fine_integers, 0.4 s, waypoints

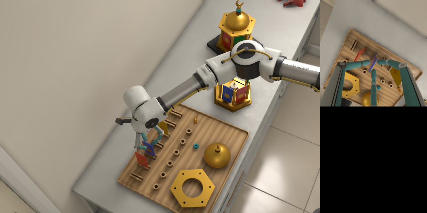R 691 -45 970, -1 0 -100, -9 -100 0, 28, tips 0 -20 199, 17 11 200, -17 10 199. Base. Camera 268 535 2274, 28 -48 -83, -91 -40 -8
69133,-4545,96957,31345,-1371,-84,2751,0,-2002,19922,1711,1068,19990,-1746,1030,19942,0,0,0

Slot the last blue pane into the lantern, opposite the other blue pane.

69091,-4507,96598,31355,-1361,-116,2396,0,-1802,19922,1411,868,19890,-1546,930,19942,4,2,1
